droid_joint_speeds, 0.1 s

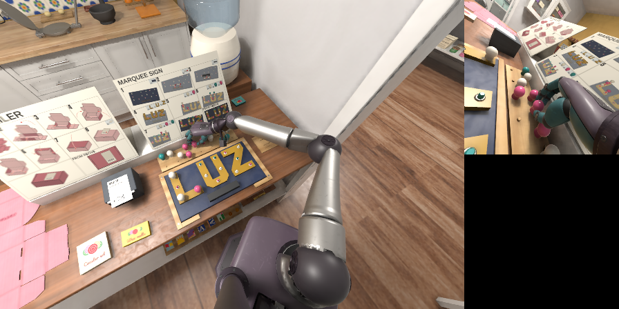R joints -7 93 81 77 -40 34 -61, 346 554 45, -17 37 -91, -38 83 41, 18, tips 15 29 124, 24 64 125, 6 61 125, -9 40 62, -21 39 56. Torso joints 688. Base. Camera 4 185 718, 46 22 -86, 44 -90 0

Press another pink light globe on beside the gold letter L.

[0.05, -0.17, 0.09, 0.28, 0.09, 0.18, 0.00, 0.96, 0.000, 0.000, 0.000, 0.000, 0.000, 0.000, 0.000, 0.000, 0.000, -0.010, -0.001, -0.014, 0.000, 0.000, 0.000, -0.001, 0.000, 0.000, 0.00]
